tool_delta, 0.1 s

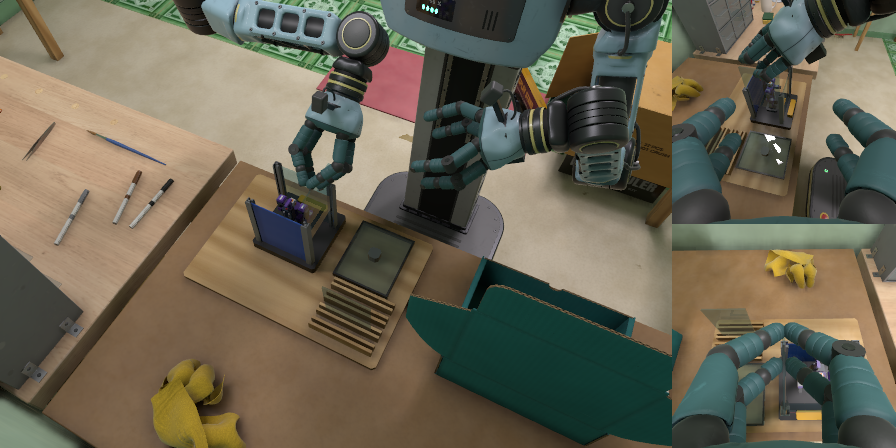R -55 637 495, -36 64 -68, -88 -1 47, 0, tips 18 -6 131, 19 7 131, -19 8 131, -19 -8 131. L 122 584 507, -85 47 23, 27 0 96, 83, tips 19 50 131, 19 -50 131, -19 -50 131, -19 50 131. Base. Camera 870, -3 84 54, 100 3 0

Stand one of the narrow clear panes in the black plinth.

R463499530500500500500t500501499i500497498m500495498r500504498 L500500500500500500501t500500500i500499500m500499500r500501500 B500500500
